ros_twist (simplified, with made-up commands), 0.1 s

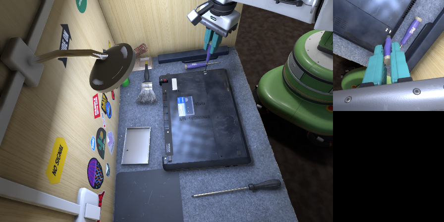R 650 -312 900, 7 -10 -99, -7 -99 10, 13. Camera 1089 -46 1353, -34 -42 -84, -65 75 -11

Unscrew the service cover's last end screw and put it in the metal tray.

twist: {linear: {x: -0.001, y: 0.010, z: -0.005}, angular: {x: -0.18, y: 0.25, z: 2.22}}
gripper: {position: 0.004}
